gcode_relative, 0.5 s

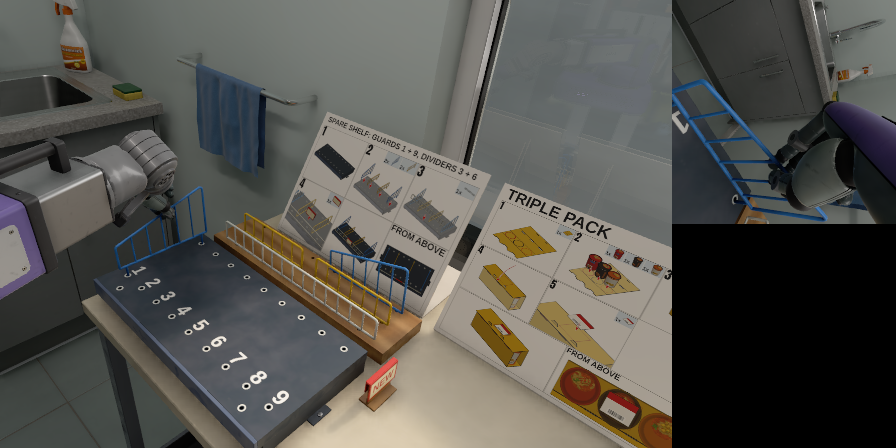R 584 414 992, 50 17 -85, -29 96 2, 0, tips 15 43 122, 24 54 121, 6 52 123, -9 30 73, -18 31 66. Base. Camera 376 -385 1474, 51 68 -53, 82 -56 8

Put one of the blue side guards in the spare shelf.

G91 G1 X0.4 Y0.7 Z-2.1
